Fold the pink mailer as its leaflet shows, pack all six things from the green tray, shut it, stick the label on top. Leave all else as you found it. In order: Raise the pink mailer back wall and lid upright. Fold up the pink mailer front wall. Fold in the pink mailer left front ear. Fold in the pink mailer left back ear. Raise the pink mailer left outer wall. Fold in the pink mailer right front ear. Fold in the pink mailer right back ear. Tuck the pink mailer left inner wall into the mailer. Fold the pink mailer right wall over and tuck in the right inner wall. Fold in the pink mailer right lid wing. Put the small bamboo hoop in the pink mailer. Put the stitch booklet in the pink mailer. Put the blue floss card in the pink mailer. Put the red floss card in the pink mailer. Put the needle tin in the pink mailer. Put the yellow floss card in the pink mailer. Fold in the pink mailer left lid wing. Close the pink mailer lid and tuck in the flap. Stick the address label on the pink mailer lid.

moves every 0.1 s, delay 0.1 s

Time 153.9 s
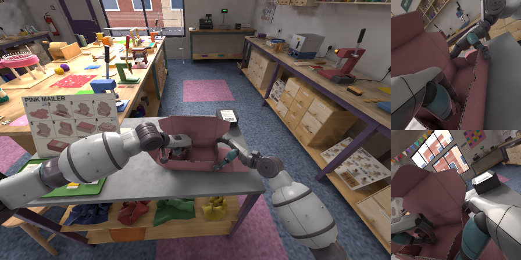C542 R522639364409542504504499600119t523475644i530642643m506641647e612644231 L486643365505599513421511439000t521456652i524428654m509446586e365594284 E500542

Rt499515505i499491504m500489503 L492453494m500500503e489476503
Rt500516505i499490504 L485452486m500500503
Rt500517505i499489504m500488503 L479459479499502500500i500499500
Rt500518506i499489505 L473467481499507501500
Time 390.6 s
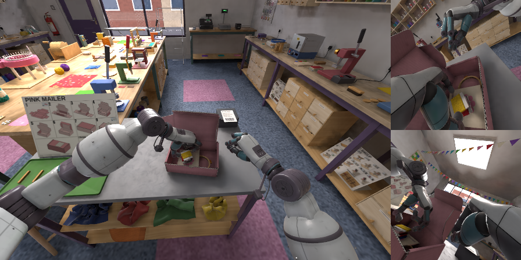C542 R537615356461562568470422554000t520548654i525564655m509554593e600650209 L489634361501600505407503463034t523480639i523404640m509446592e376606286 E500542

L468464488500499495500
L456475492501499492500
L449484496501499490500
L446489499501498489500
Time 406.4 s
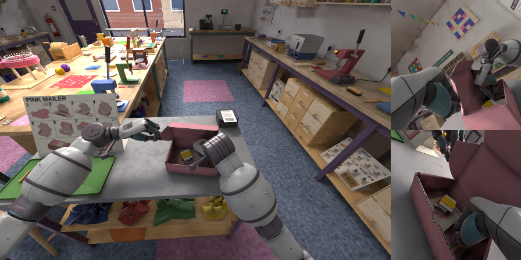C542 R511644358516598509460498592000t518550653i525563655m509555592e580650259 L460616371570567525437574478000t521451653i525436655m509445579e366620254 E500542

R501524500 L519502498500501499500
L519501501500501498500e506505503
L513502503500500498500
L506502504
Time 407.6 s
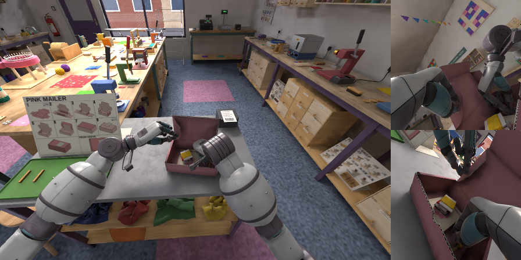C542 R511644358515598509460498592000t518550653i525563655m509555592e580650259 L476616372568557545453582468000t521451653i525436655m509445579e371628247 E500542

L515501518504483495500e504502502
L515501518504485496500e495491512
L513501518504488497500e475467528
L509502516504491497500e471458533
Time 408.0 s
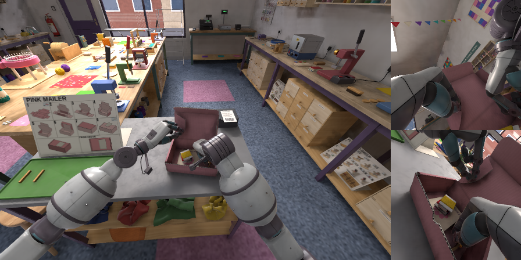C542 R511644358516598509460498592000t518550653i525563655m509555592e579650259 L482615379560550563466587464000t521451653i525436655m509445579e372628248 E500542

L502506516502492498500e479466527
L501505510e493486513
L501505504t501493498i501507498e499498503
R501525500 Lt501493498i501508498e500500501
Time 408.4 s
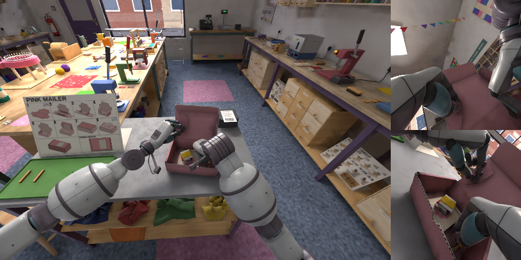C542 R511644358516598509460498592000t518550653i525563655m509555592e580649259 L483615382556546569471589464000t521450653i525435655m509445579e364616258 E500542

Li501509497e500501501
Lt501495498i501506498
Lt501500500i500499500m500501504
Lt501498499i500499500m500501508
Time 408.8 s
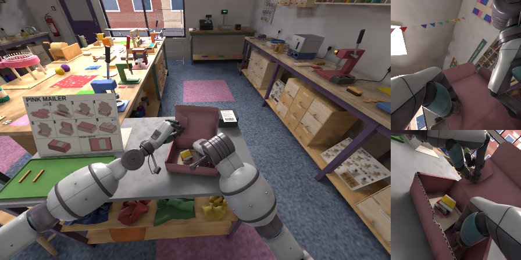C542 R511643358516598509460498592000t518550653i525563655m509555592e579650259 L483615382556546569471589464000t521452653i525437655m509445579e364616258 E500542

Lt501496499i500501500m500501509
Lm500500507
Lt501495499
Lt501492498i501505498m500499500
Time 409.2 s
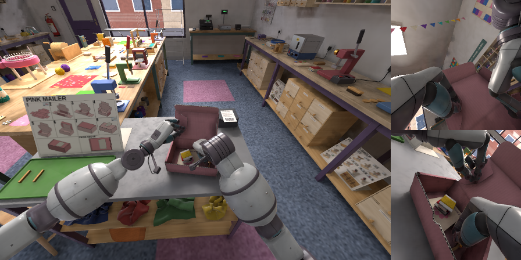C542 R511643358516598509460498592000t518550653i525563655m509555592e579650259 L483615382556546569471589464000t521452653i525436655m509446589e364616258 E500542

Lt501492498i501506498m500500497
Lt500496499i500501500
Lt501497499m500501500
Lm500500503
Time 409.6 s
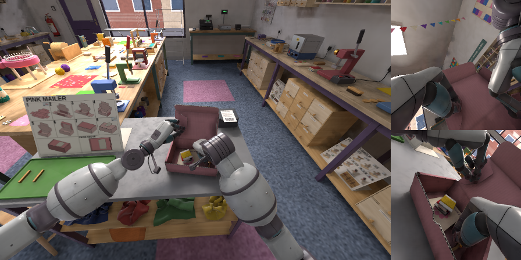C542 R511643358516598509460498592000t518550653i525563655m509555592e579650259 L483615382556546569471589464000t521452654i525437655m509446587e363616258 E500542

Lt501494498i501503499
Lt501493498i501505498m500499500
Lt501494499i501503499m500500498
Lt501495499i500501500m500500499
Lt501496499m500500501
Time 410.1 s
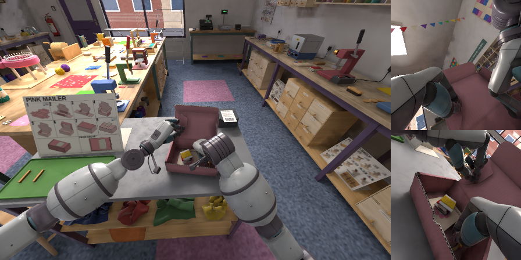C542 R511643358516598509460498592000t518550653i525563655m509555592e579650259 L483615382556546569471589464000t521452654i526438654m509445589e363616258 E500542

Lt500497499i499499500m500500502
Lt501494498i500503499
Lt500495499m500501500
Lt500496499i500501500
Lm500500501
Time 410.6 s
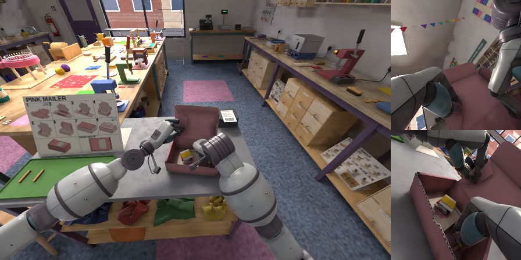C542 R511643358516598509460498592000t518550653i525563655m509555592e579650259 L483615382556546569471589464000t521452654i525437655m509446590e363616258 E500542

L499502503499501501500t501494498i501503499e500499499
L494500497496507503500t501491497i501508497m500499498e495496495
L488498491493511506500m500500496e496503484
L478500486494510506500e501515471
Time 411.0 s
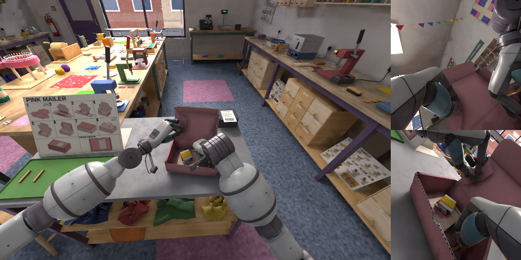C542 R511644358515598509460498592000t518550653i525563655m509555592e579649259 L482614380558550564466587463000t521451653i525436655m509445589e362615257 E500542

L472501485496506503500t502491497i502508497m500500496e503518465
L466501486497505502500m500500496e499512467
L463501490496506503500m500500496e495503474
L461500492495510505500m500500496e487491485
